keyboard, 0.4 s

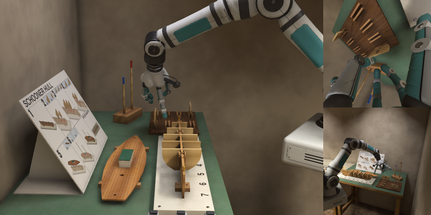R -23 377 1396, 0 89 45, -100 0 0, 20, tips 0 -18 147, 113 -37 129, 11 14 147, -11 15 147, -108 -35 134. Base. Camera 517, 0 28 96, 100 -1 0

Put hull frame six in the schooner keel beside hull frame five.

> f5 w3 e1
